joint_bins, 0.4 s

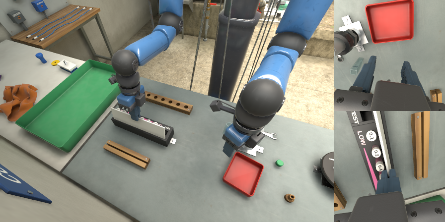R joints -5 4 99 0 -93 -89, 499 -176 118, 18 1 -98, 98 8 18, 3. L joints -5 5 103 0 -108 72, 459 183 140, 0 0 -100, 92 -39 0, 50. Torso joints 815. Base. Camera 732 153 624, -48 -37 -79, -51 86 -9

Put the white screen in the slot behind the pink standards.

128 153 95 129 108 128 1 128 128 128 128 128 128 137 128 128 128 128
